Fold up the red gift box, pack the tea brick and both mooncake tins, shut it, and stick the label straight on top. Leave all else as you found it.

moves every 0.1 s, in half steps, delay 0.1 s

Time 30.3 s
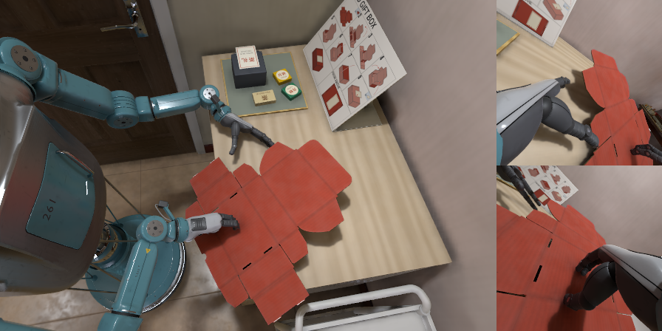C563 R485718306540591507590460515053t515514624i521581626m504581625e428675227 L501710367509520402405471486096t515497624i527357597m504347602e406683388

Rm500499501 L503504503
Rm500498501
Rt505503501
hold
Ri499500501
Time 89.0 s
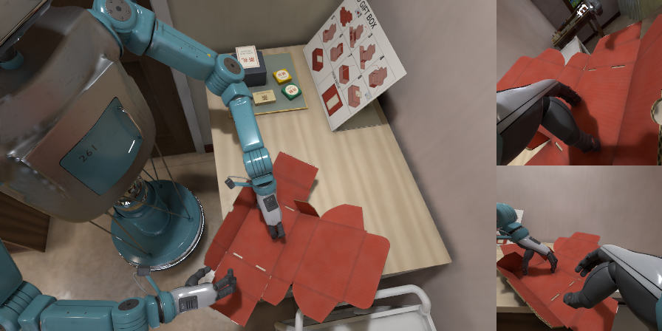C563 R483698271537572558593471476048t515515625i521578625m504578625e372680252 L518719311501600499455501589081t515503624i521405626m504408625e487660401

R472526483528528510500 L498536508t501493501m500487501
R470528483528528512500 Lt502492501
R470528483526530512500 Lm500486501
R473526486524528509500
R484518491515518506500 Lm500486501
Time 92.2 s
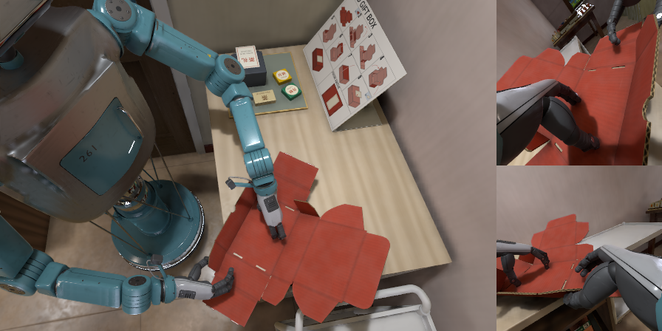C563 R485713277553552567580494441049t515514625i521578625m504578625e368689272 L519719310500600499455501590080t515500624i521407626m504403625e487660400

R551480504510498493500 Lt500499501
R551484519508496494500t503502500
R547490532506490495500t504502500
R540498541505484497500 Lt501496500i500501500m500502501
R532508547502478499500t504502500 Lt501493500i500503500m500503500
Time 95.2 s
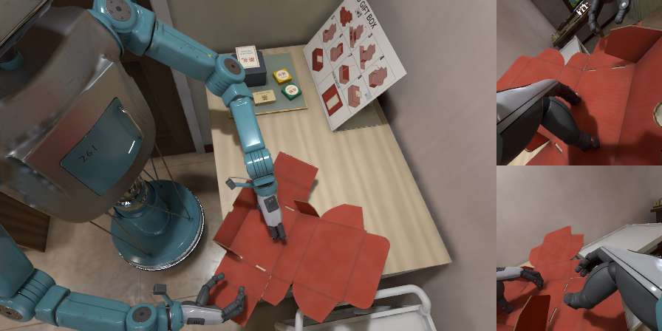C563 R491705265554543572582494443048t515515624i521578625m504578625e376684259 L519719310500600500456500590080t515500624i521407625m504403624e487660400

R526508489514516515500
R534510483519522520500
R536512483520524523500
R534512483520524523500
R534512483521526521500
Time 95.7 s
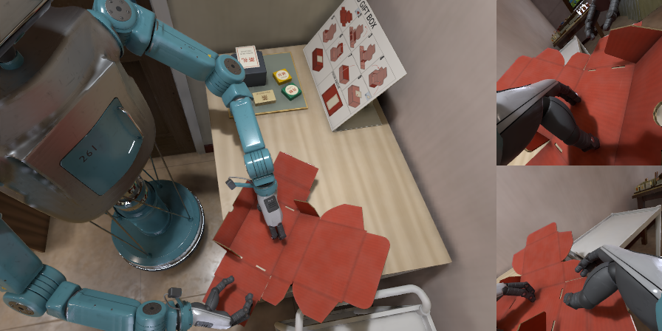C563 R498707261559541570572513432048t515515624i521578625m504578625e381685261 L519719310500600500456500590080t515500624i521407625m504403624e487660400

R537512482519526520500
R536512483519524520500
R536512483520524523500
R534510483520524523500e544490505
R545514482516520517500e546478484
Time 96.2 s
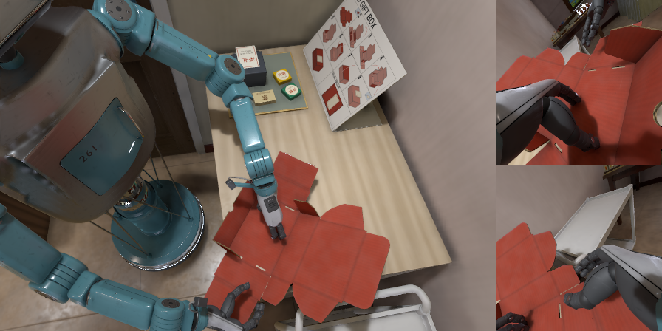C563 R507709257566540564551539423048t515515624i521578625m504578625e392685268 L519719310500600500456500590080t515500624i521407625m504403624e487660400

R557520477511514512500e557468475
R559522478507508506500e561464478
R553520482e554464480
R537514496e536476492
R519508514499500502500e517494505
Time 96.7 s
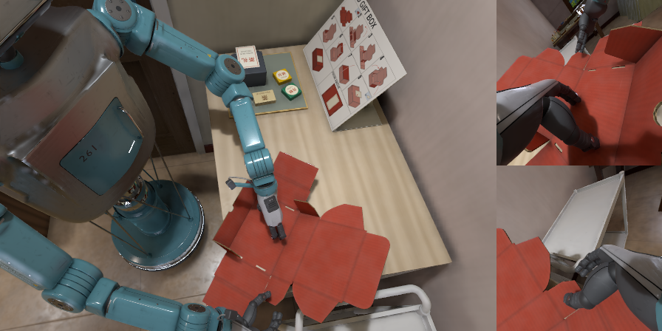C563 R520714252569540561541548422048t515515624i521578625m504578625e406678263 L519719310500600500456500590080t515500624i521407625m504403624e487660400

R510504530e504506516
R509502534e501508517
R509504532
R508502531
R494494527497498497500e483508495
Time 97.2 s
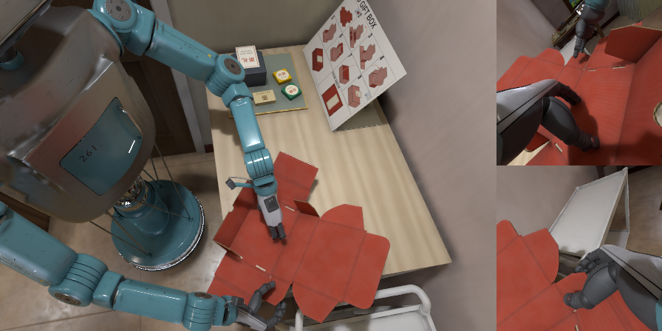C563 R522714259568541561541548422048t515515624i521578625m504578625e408678266 L519719310500600500456500590080t515500624i521407625m504403624e487660400

R476482524495494494500e461514482
R462476522493490494500e449518481
R459474526493488494500
R466474532495486496500
R475474536499484498500i500499500
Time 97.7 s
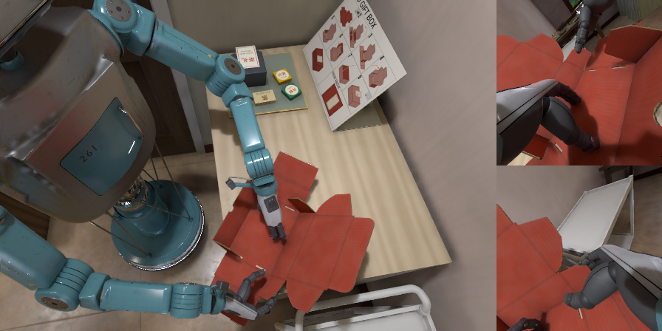C563 R514708266566541563548542423049t515515624i521579625m504579625e399681264 L519719310500600500456500590080t515500624i521407625m504403624e487660400

R491478543502484501500
R508484550502488501500
R523492550501494502500
R532500549503498503500i501497500
R540512541503504503500e539494524
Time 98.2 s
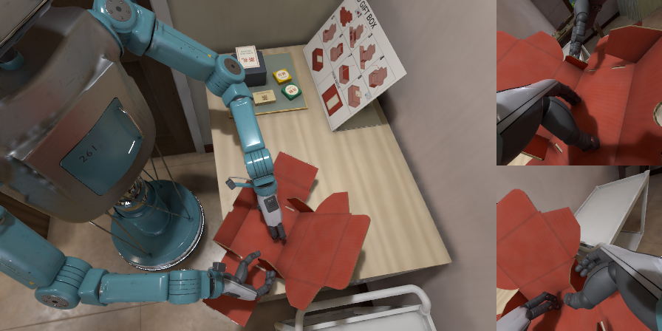C563 R514704278560541569555542428049t515515624i521580625m504578625e398682265 L519719310500600500456500590080t515500624i521407625m504403624e487660400

R547520532503508505500e541488518
R548526522505512506500i500499500e543486523
R547530518505512506500
R534524512505510506500i499501500m500500501
hold
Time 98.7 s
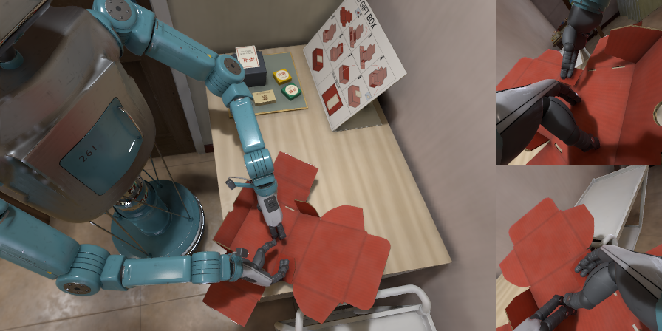C563 R525709285563541566547547426047t515515624i522577625m504578625e409680271 L519719310500600500456500590080t515500624i521407625m504403624e487660400

R492500498500502500500m500501501e488504490
R470490495i500501500e467508472
R460486486499496498500m500501500e460508459
R464486475499492498500e463506464
R471486464497490497500e466502467
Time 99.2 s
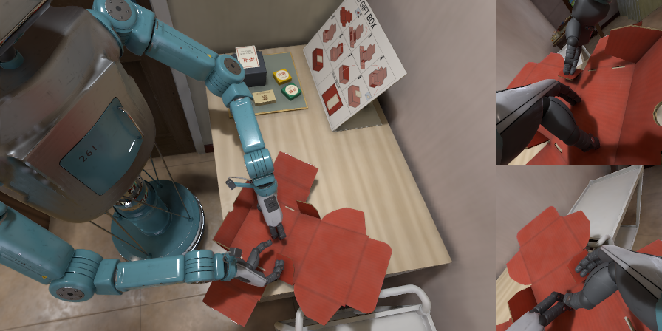C563 R520707283564541566547546425048t515515624i521578625m504578626e406680268 L519719310500600500456500590080t515500624i521407625m504403624e487660400

R472486461495490496500
R472484461495490494500
R472484461497492495500
R469484456499494498500
R465486450
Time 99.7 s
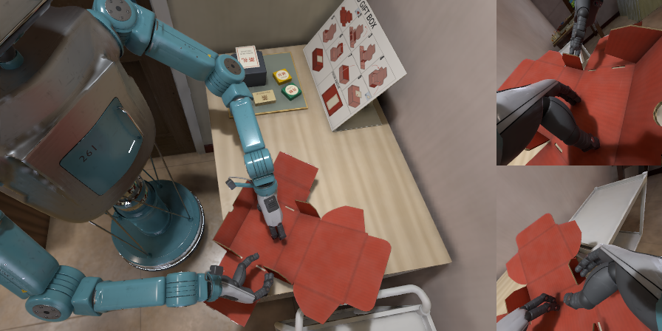C563 R511702274560541569555542428048t515515624i521578625m504579626e397680259 L519719310500600500456500590080t515500624i521407625m504403624e487660400

R463484448
R463484448
R473490463
R490496483
hold
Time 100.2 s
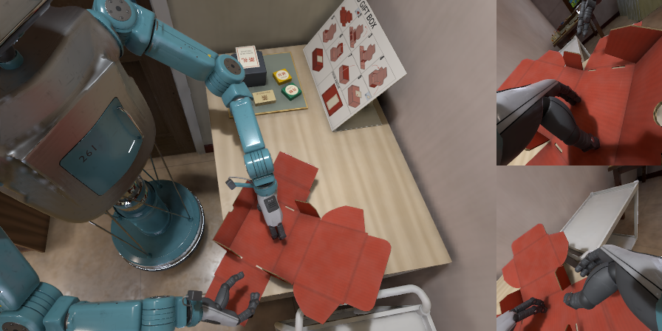C563 R502698262559541569555542428048t515515624i521578625m504579626e387677250 L519719310500600500456500590080t515500624i521407625m504403624e487660400

R504502499
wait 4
R502504501
hold
hold
R502502499t500495500i500503500m500504500
